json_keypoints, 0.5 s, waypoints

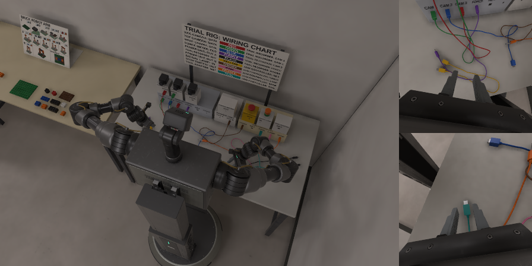R 368 -182 60, -26 43 -86, 86 52 0, 33. L 392 342 208, 34 -16 -93, -42 -91 0, 36. Base. Camera -403 -300 1874, 44 18 -88, 36 -93 -1
{"right": {"points": [399.4, -233.6, 163.6, 345.8, -195.5, 59.8, 391.1, -168.2, 59.8]}, "left": {"points": [351.1, 360.7, 319.7, 379.9, 316.4, 208.4, 403.5, 366.9, 208.4]}, "base": [0.0, 0.0, 0.000]}

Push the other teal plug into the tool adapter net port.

{"right": {"points": [395.6, -235.2, 124.2, 343.8, -194.3, 20.6, 390.5, -169.5, 20.5]}, "left": {"points": [351.1, 360.6, 319.7, 379.9, 316.3, 208.4, 403.5, 366.8, 208.4]}, "base": [0.1, 0.0, 0.000]}
